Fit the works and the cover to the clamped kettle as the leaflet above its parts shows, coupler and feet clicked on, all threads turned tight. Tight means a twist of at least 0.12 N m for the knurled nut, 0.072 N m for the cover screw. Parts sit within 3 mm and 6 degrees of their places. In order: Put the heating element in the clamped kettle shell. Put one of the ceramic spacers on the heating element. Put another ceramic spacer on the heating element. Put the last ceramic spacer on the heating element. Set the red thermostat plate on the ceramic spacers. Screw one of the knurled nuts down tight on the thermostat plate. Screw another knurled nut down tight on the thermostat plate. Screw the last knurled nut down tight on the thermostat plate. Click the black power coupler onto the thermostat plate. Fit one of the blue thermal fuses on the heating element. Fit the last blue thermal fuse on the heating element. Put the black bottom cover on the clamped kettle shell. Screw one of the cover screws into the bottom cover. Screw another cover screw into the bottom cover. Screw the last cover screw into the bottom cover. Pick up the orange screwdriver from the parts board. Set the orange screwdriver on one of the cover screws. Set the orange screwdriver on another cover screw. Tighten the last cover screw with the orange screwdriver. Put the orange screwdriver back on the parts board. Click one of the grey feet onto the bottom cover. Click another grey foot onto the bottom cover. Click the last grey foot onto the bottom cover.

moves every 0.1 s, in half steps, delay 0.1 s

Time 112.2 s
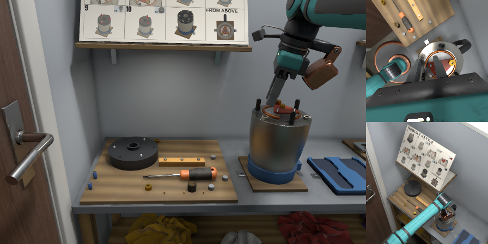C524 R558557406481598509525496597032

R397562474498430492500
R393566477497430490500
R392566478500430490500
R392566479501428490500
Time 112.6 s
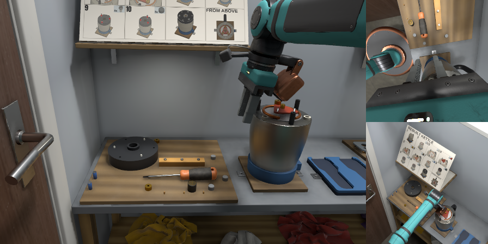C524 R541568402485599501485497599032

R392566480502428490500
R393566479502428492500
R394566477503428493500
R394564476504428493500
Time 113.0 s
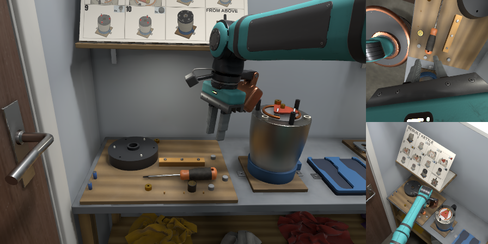C524 R523579399491600496446498584032

R396562474506428495500
R397560475507428495500
R399560472507428496500
R401558473506430495500
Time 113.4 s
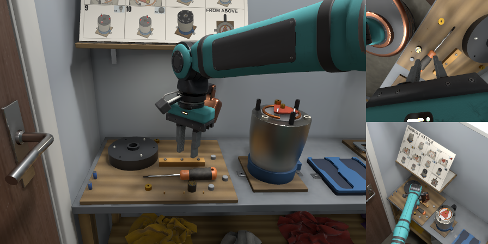C524 R506590395497600497416499555032

R405556472505432497500
R412552474504434498500
R425550477503442501500
R440546481502452501500
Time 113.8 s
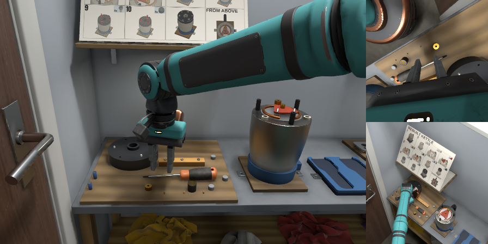C524 R491599390500600499402501518032

R460540487500466502500
R475528492500480500500
R488516494500490500500
hold
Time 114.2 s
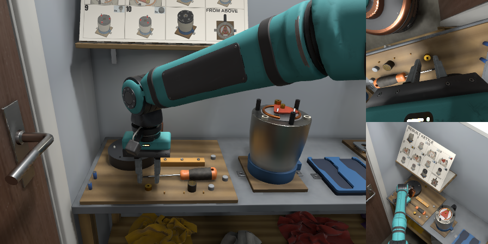C524 R484606388500600500400500498032

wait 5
R502496500
hold
hold
R502498498
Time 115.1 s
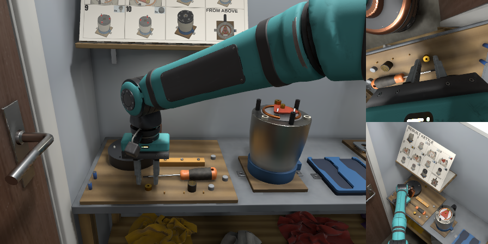C524 R483606388500600500400500498032

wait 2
R502502498
R504508498
R504516498
R502520498
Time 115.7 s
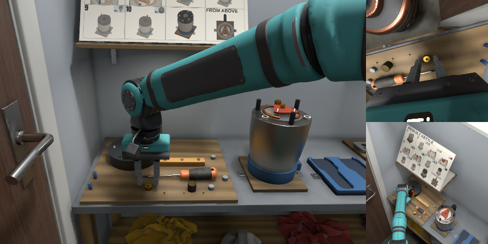C524 R484607388500600500400500498032

R502518498
R500514498
hold
hold
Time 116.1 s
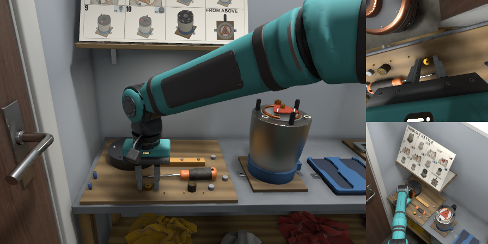C524 R484611388500600500400500498032

hold
R502498498500500502476
hold
hold
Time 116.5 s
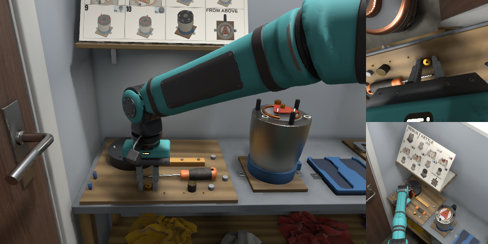C524 R484611388500600500400500498017

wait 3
R500488498
R502478498
R514460500500492500500
R528444501500484498500
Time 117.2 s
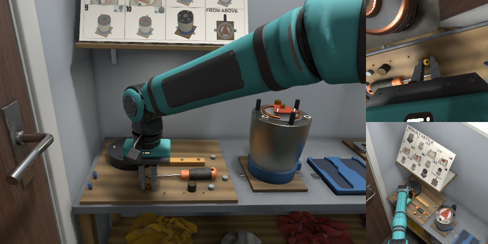C524 R484610388500600500400500498016

R554430506500468498500
R578422509502456498500
R599420514502444500500
R611420515502438500500
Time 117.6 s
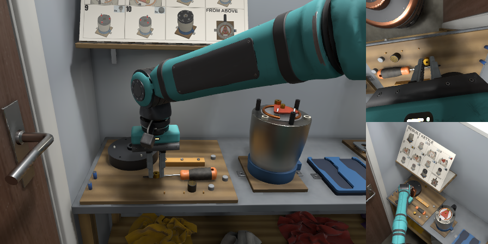C524 R491600390500600500401500483016

R618422516501436498500
R620422516501436498500
R621424515501436498500
R621424516501436498500
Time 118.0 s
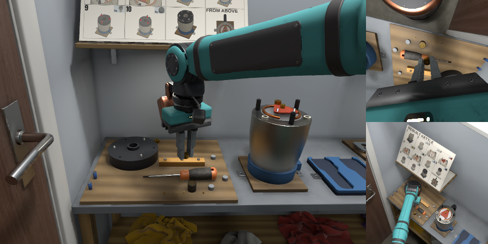C524 R510587392500600500414500449016

R619422517501436498500
R619422519500438497500
R617422521500438497500
R618422524500438497500
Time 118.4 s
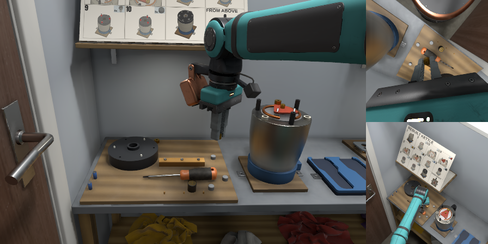C524 R529574395499600501438500422016

R616422524501438497500
R616424526501438497500
R616430529499440498500
R617440530499444498500
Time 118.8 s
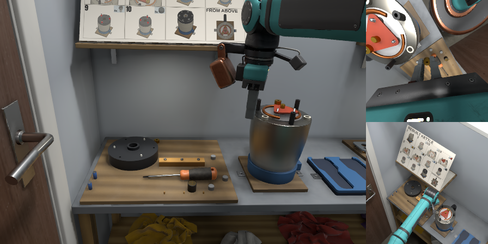C524 R549562399499600501469501405016

R613458528500450498500
R604476524500456498500
R588498520500464496500
R570514516498472498500
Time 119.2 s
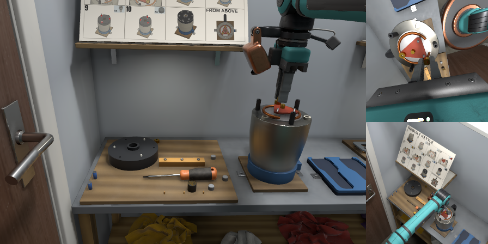C524 R567554404499600501500501400016

R544522510500482498500
R522524506
R506518501
hold
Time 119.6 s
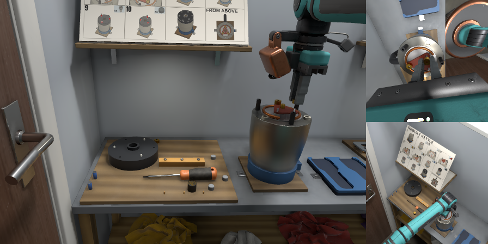C524 R577557407499600500513500401016

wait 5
R498498498
hold
hold
R498502500
R498504500
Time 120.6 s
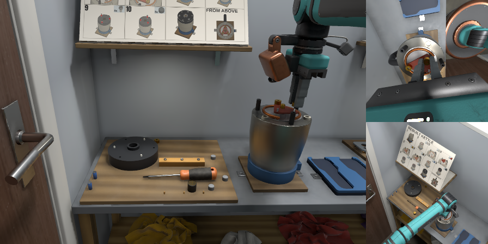C524 R577558407500600500513500401016

R498508500
R498510498
R498512498
R500512498
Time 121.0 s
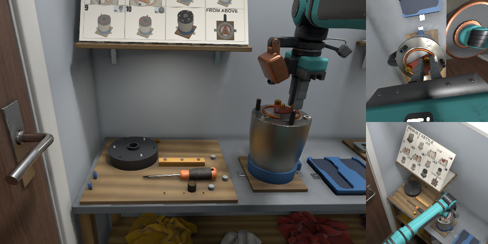C524 R576560407500600500513500401016

R500510498
hold
hold
R498500500500500500500
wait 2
R498500500500542500500
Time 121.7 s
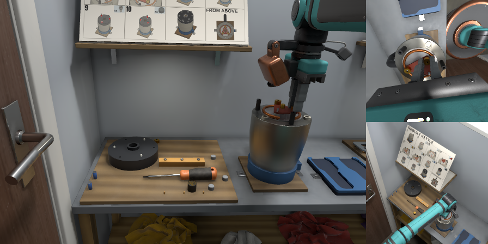C524 R576561407500600500513500401016

R498500500500586500500
R498500500500622500500
R498500500500632500500
R498500500500634500500
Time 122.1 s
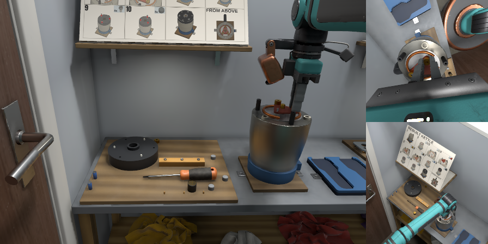C524 R576561407500600500476500403016

R497500499502636499500
R499500498502636499500
R499500499501636499500
R498500499500636500500
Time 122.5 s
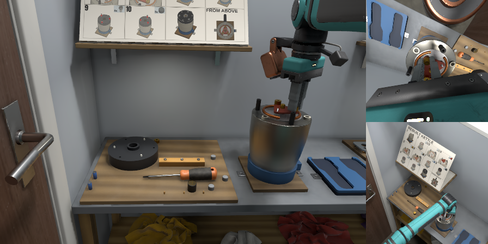C524 R577561407500600500415500447016

R498500499500636500500
R498500500500634500500
R498500498500634498500
R500500498500634500500
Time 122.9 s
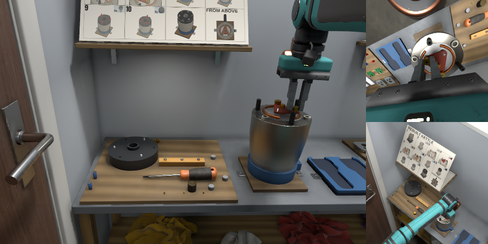C524 R577561407500600500402500521016

R499500498502636499500
R499500498500636500500
R499500499500636500500
R498500499500636500500
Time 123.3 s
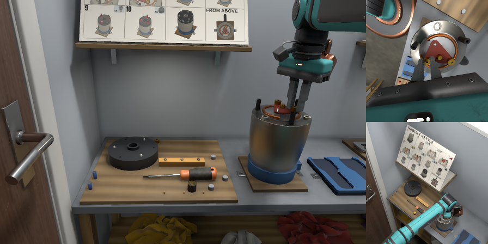C524 R577561407500600500445500583016

R498500499500636500500
R498500498500634500500
R498500498500634500500
R498500498500634500500
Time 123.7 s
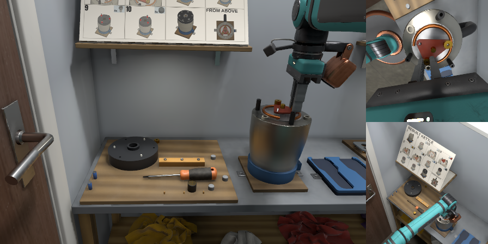C524 R577561407500600500519500598016

R497500499500636500500
R499500498500636500500
R499500499500630500500
R498500499500604500500
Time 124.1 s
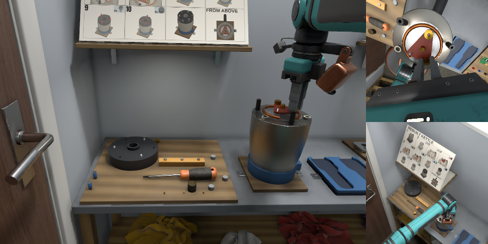C524 R577561407500600500582500557016

R498500499500572500510
R498500499500538500507
hold
hold
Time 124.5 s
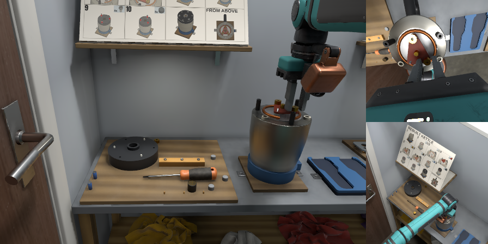C524 R576561407500600500599500511022

R500498496500494500500
R500498498500454500500
R500498498500408500500
R498496500500374500500
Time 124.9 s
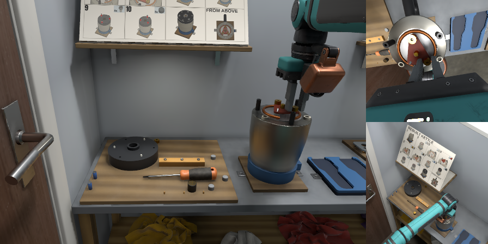C524 R576561407500600500599500515023

R499496497500360500500
R499498497500358500500
R500498497500356500500
R499498498500356500500
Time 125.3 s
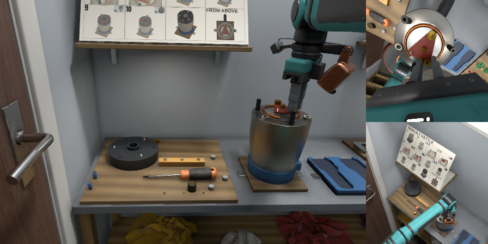C524 R576561407500600500562500579023

R499498498502356499500
R500498498502356500500
R500498498502356500500
R500498498500356500500
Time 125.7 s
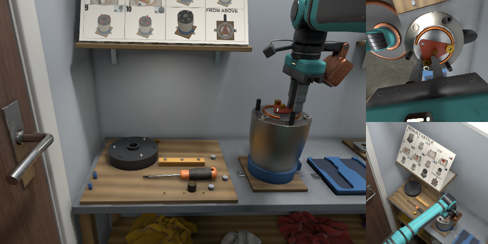C524 R576561407500600500484500599023

R501498498500356500500
R499498497500356500500
R500498497500356500500
R499498498500356500500
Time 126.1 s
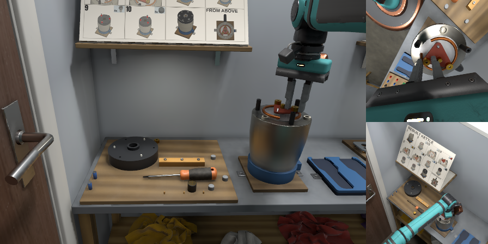C524 R576561407500600500416500554023

R499498498500356500500
R500498498500356500500
R500498498500356500500
R501498498500356500500
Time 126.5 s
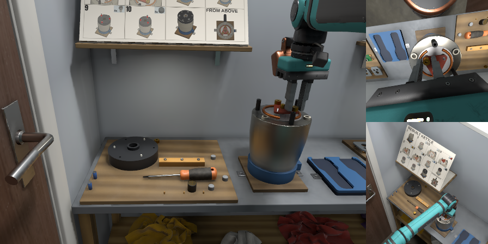C524 R576561407500600500403500474023

R501498498499356502500
R500498497499356502500
R499498498500360500500
R499498498500380500500
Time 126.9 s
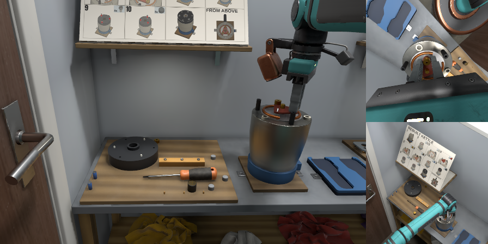C524 R576561407500600500454500411023

R499498498500406500500
R500498498500442500500
hold
hold
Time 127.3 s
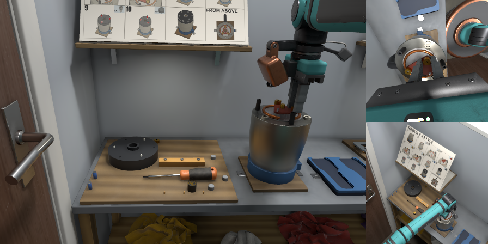C524 R576561407500600500512500401023

hold
hold
R500498498500500500486
hold
hold
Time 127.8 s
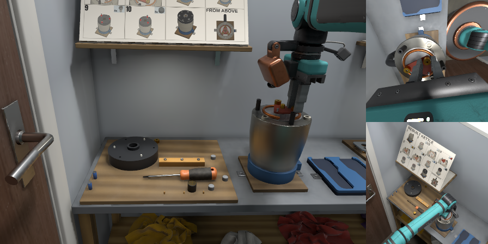C524 R576561407500600500516500401017

hold
R500498500500524500500
R500498500500564500500
R500498500500604500500
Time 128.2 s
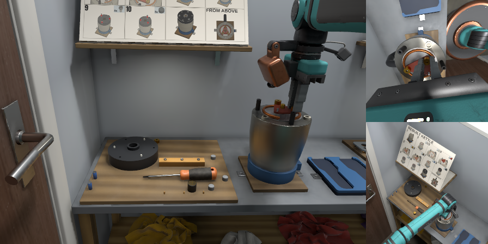C524 R576561407500600500510500401016

R500498498500626500500
R500498498500634500500
R499498498500636500500
R499498498500636500500
